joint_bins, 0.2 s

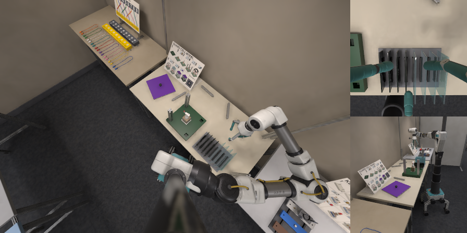R joints 77 70 -62 124 -85 105 17, 356 -262 1167, 0 0 -100, -80 -60 0, 58, tips 0 -36 199, 30 17 200, -31 18 200. Torso joints 496. Base. Head 24 69. Camera 28 14 1995, 33 15 -93, 40 -92 -1

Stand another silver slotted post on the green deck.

120 163 131 144 133 116 111 85 128 128 128 128 128 128 128 128 128 128 128 128 128 128 128
